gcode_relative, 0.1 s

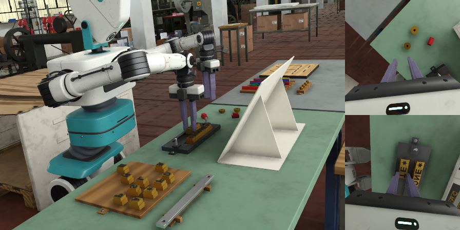R 387 75 25, 0 0 -100, 99 -14 0, 24. L 381 354 73, 0 1 -100, 76 -66 -1, 38. Camera 908 -1158 496, -41 86 -30, 91 40 -10

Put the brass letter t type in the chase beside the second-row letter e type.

T1 G91 G1 X0.0 Y0.0 Z0.0 A0.0 B0.0 C0.0 S39.3
